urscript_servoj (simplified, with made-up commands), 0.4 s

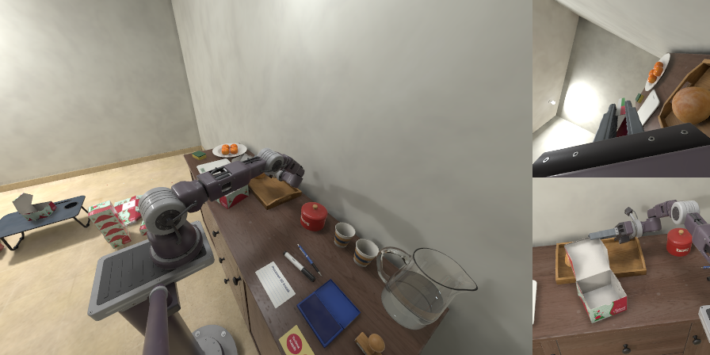R joints -10 84 8 46 86 89 100, 553 362 174, -22 97 6, 62 19 -76, 17. Camera 156 -384 607, 44 72 -54, 85 -52 0
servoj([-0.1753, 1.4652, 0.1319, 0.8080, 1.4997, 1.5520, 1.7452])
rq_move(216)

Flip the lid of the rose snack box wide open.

servoj([-0.1786, 1.3951, 0.1042, 0.9387, 1.5220, 1.5943, 1.4999])
rq_move(175)
